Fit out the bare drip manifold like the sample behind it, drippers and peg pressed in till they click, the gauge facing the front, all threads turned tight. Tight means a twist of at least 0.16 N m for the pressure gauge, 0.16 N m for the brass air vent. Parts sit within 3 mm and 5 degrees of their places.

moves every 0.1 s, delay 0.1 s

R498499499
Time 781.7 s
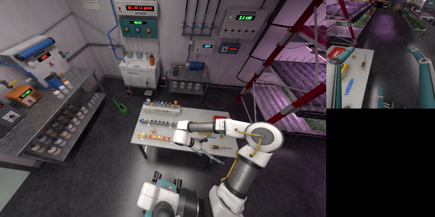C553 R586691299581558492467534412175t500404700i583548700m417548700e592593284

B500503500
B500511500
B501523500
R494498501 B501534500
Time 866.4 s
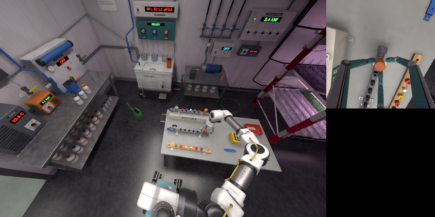C553 R609756367500600500474499403039t500475699i522513700m477513700e626654284

R498499499500437500500e499503502
R498499499500437500500
R499498500500437500500
R499499499500437500500
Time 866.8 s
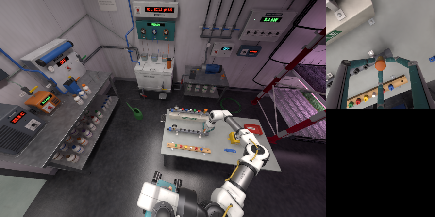C553 R609757368500600500549500413039t500475699i522513700m477513700e627656284

R499499499500437500500
R498499499500437500500
R498498499501437500500
R499498499501437500500
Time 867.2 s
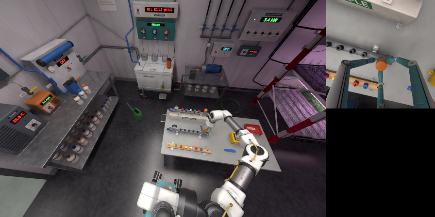C553 R609757367500600500596500473039t500475699i522513700m477513700e627658284

R499498499500437500500
R499499499500437500500e499501502
R498499500500436500500
R499498500500436500500
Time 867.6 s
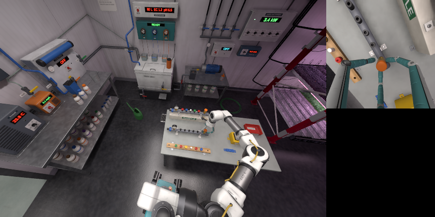C553 R609757368500600500587500549039t500474699i522513700m477513700e627659283

R499498499500437500500
R499498499500441500500
R498499499500459500500
R498499499500479500500
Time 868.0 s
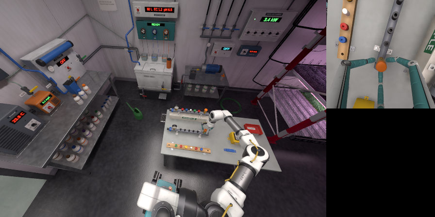C553 R609756368500600500528500596039t500475699i522513700m477513700e627659283

hold
hold
hold
R499498499t500502500i497498500m503498499
Rt500504500i496497500m505497499
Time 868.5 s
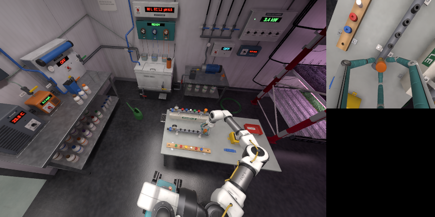C553 R609756368500600500510500599039t500475699i522513700m477513700e627659283

R499498499500501500500t500504500i496497500m505497500
R499499499500502500500t500504500i495497500m504498500
R498499499500505500500t500504500i495498500m499501500
R498499499500510499500t500504501i499500500m499501500
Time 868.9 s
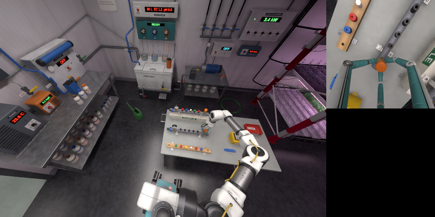C553 R609756368499600500512500599029t500480699i518510700m481511700e627659283

R498499499500520499500t500504500
R499499499500531500500t500505500
R499499499500544500500t500503499i493497498m504497499
R499499500500554500500t500506498i487494496m510494497e499499501
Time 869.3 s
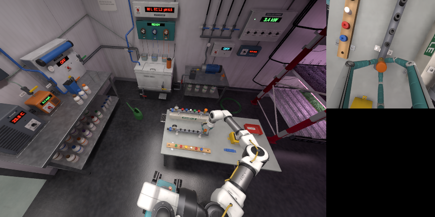C553 R609756367500600500539500592028t500484700i518510700m480512700e627659283

R499498500500560499500t500505498i487495496m508495497
R500498500500562499500t500506498i486495496m509495497
R500498499500563500500t500508497i484495495m510495497
R500498498501563500500t500510496i482494494m511494496
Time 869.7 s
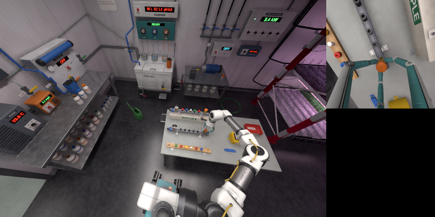C553 R609756368500600500590500543025t500484699i518508700m482510699e627658284

R500498498500563500500t500511496i480494493m513493495e500497499
R500498498500563499500t500512496i477493493m514492495
R500498498500563499500t500513496m514492495
R500498497500563499500i477494493
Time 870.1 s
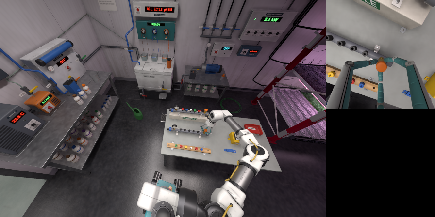C553 R609756368500600500594500467024t500484699i518507700m483510699e627657283

R500498496500563500500m515493495
R500498496500563500500e499497502
R499498496499563500500
R499498496499562500500
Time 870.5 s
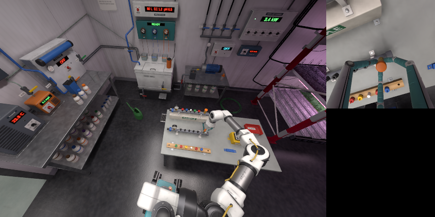C553 R609756368500600501544501410024t500483699i518507700m483509699e627656283

R498498496499562500500
R498498495500563500500i477496492m515494495
R497498495500563500500
R497498496500563500500e499497502
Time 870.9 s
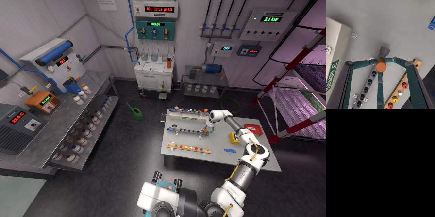C553 R609756368500600500478500402024t500483699i517507700m482509699e626655284

R496498496499563500500e498496503
R496498497499562500500i479494493m518496495e498497503
R496498497500562501500e499498501
R496498497500561501500
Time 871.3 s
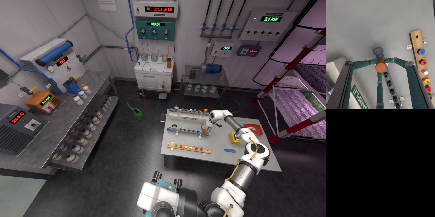C553 R609756367500600500411500454024t500483699i516508699m481508699e626653284

R495498498500555500500
R495498498499546500500
R495498499500536500500t500512496i481492493m520496494
R495498499500527501500
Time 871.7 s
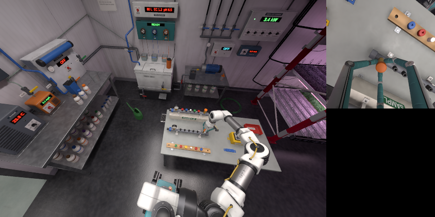C553 R609757368500600500401500512024t500484699i516508699m481509699e625652285

R495498499500516500500
Ri477496493m517492494
R495498499500502500500
Ri477499493m516489494
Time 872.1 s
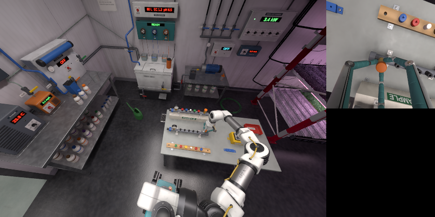C553 R609757368500600500407500536024t500484699i517505699m483513699e625652285

hold
Rt500509497i484497495m512491496
R495498499500498501500t500503499i494500499m504497499
R496498499500495501500t500499500i501500500m500501500
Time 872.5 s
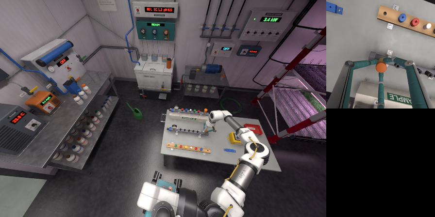C553 R609757368500600500407500536024t500484699i517505699m482512699e625652285

R496498499500488500500t500499500i501501500m499502500
R496498499500482500500t500499500i502502500m499502500
R497498500500478500500t500499500i502502500m499502500
R498498500500479500500t500495500i505504500m496502500
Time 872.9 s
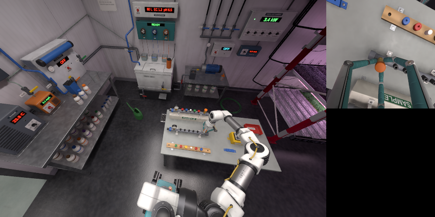C553 R609757368500600500402500522029t500480699i519506699m481514699e625652285

R498498500500485500500t500493500i504505500m496501500
Rt500493500i503505500m498499500
Rt500497500
Ri500502500m500499500
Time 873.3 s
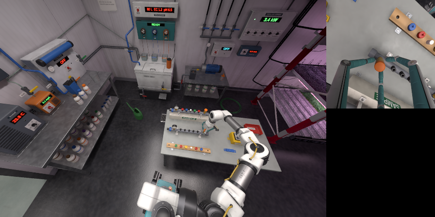C553 R609757368500600500400500506040t500473699i523511699m477515699e625653285

Rt500501500
Rt500502500i497499500m502498500
R500499500t500505500i496498500m504497500
R501498501i496498500
Rt500505500i496498500m504498500
R499498500500501500500t500505500i496498500m504498500
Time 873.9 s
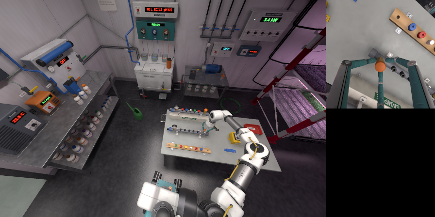C553 R609757368500600500400500506033t500477699i520511699m481511699e626653285

Ri496498500m504498500
Rt500505500i499500500m501500500
Rt500505499i493496498m507496498
R498499499500502500500t500513495i482490493m518490493
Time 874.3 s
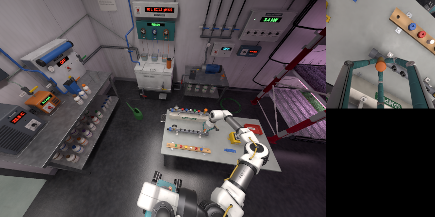C553 R609757368500600500400500506027t500481700i518510700m482510700e625653285

R498499499500507500500t500521491i471484487m528483487
R498499499500512500500t500522491i470483486m529483486
R498498499500515500500i470485487
R498498499500516499500m527482487
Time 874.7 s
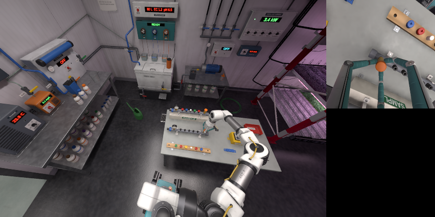C553 R609757368499600500401499513024t500483698i517508699m485510699e625653285

R498498499500517499500i469487487m526481488
R498498499500517500500i468488487m525480488
R498498499500517500500
R498498498500517500500i467490487m524479488
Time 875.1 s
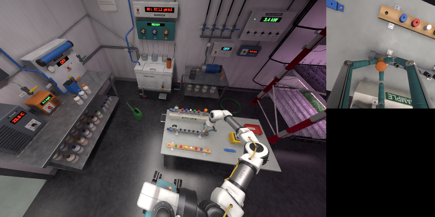C553 R609757368500600500406500535024t500483698i518507699m486511699e625653285

R498498498500517500500
R498498498500518500500i466491487m523478488
R498498498500518500500
R498498498500517499500i465492487m522477488e497496503
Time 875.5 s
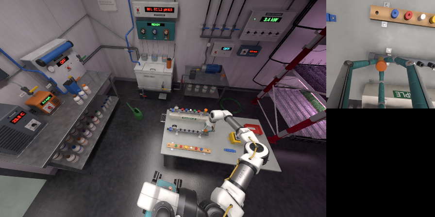C553 R609757368499600500416500554024t500483698i519507699m487511698e625653285

R497498499500512499500
hold
Ri465493487m521476488
hold
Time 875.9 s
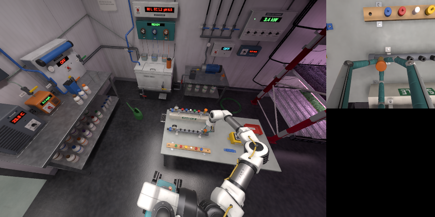C553 R609757368500600500423500564024t500483698i519507699m487511698e624651286

Ri464494487m521475488
R498498499500502500500
R498498499500506500500t501521493i463495486m520474488
R498498499500512500500
R497498499500516500500t501521493i462496486m520473488
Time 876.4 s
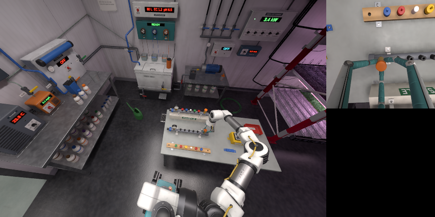C553 R609757368500600500425500567024t500483698i519507699m487511698e624651286

R498498499501518500500
R498498499501518500500t501521492i463499486m520470487
R498498500500517500500
R498498500500512500500t501521493i461502486m518467487
